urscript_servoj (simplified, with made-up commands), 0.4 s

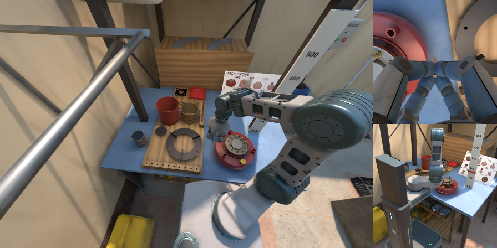R joints 51 -90 5 124 0 51 6, 401 62 185, 0 1 -100, 84 54 1, 2, tips 0 -10 157, 10 0 157, 0 11 158, -11 0 158. Torso joints 589. Base. Head 7 53. Camera 14 172 793, 60 7 -79, 12 -99 0
servoj([0.8883, -1.5640, 0.0790, 2.1718, -0.0053, 0.8823, 0.1048])
rq_move(251)
set_thumb([0.000, -0.010, 0.157])
set_index([0.010, 0.000, 0.157])
set_middle([0.000, 0.011, 0.158])
set_ring([-0.011, 0.000, 0.158])
set_torso([0.589])
set_base([0.000, 0.000, 0.0000])
set_head([0.1211, 0.9187])

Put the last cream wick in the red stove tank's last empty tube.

servoj([1.0112, -1.3904, 0.0994, 2.1631, 0.0075, 0.8760, -0.0529])
rq_move(255)
set_thumb([0.000, -0.002, 0.153])
set_index([-0.001, 0.000, 0.150])
set_middle([0.000, -0.003, 0.150])
set_ring([0.001, 0.000, 0.151])
